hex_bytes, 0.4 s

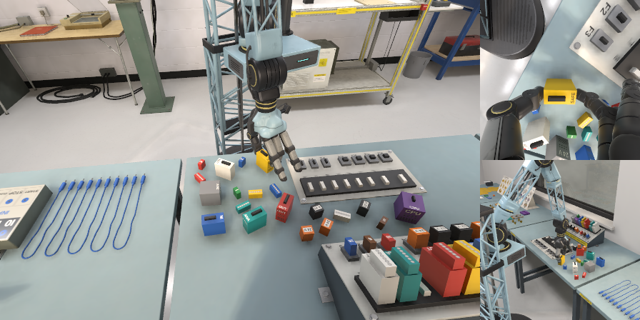R 68 530 593, 3 100 -4, 60 -5 -80, 51, tips 0 -39 175, 30 116 165, 0 36 177, -30 113 166. Camera 585, -2 68 73, 100 3 0

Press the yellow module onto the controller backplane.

8BD91867780182150EC2D8007CF81380078585480084782E8007BA832
